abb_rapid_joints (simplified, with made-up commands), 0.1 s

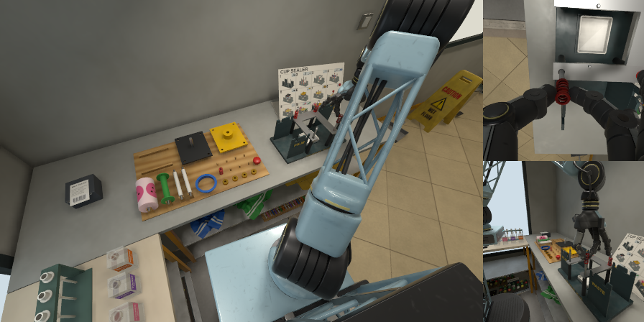R joints 45 37 -2 89 3 53 -53, 574 -528 237, 2 1 -100, 100 8 2, 13, tips 0 -20 175, 30 100 174, 0 16 178, -30 96 176. Torso joints 545. Base. Head -19 53. Camera 10 179 888, 57 -20 -80, -33 -94 0
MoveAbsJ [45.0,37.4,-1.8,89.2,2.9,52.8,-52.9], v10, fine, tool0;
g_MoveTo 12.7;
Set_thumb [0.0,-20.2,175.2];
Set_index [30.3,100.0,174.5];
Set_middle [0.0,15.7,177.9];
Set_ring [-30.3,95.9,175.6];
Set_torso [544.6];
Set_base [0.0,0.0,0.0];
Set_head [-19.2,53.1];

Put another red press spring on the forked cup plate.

MoveAbsJ [45.0,37.6,-1.8,89.3,2.9,52.4,-52.9], v10, fine, tool0;
g_MoveTo 0.0;
Set_thumb [0.0,-7.8,170.5];
Set_index [30.3,100.5,174.2];
Set_middle [0.0,-4.2,169.6];
Set_ring [-30.3,95.5,175.8];
